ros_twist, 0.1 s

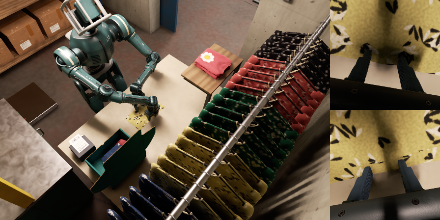R 533 13 14, -7 1 -100, 0 100 1, 46. L 408 12 17, 8 1 -100, 1 -100 -1, 46. Base. Camera 1163 -617 1501, -34 42 -84, 75 66 3

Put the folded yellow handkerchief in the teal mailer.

right_twist: {linear: {x: 0.000, y: 0.000, z: 0.000}, angular: {x: 0.00, y: 0.00, z: 0.00}}
right_gripper: {position: 0.046}
left_twist: {linear: {x: -0.002, y: 0.001, z: -0.011}, angular: {x: 0.00, y: 0.00, z: 0.00}}
left_gripper: {position: 0.046}
cmd_vel: {linear: {x: 0.000, y: 0.000}, angular: {z: 0.00}}
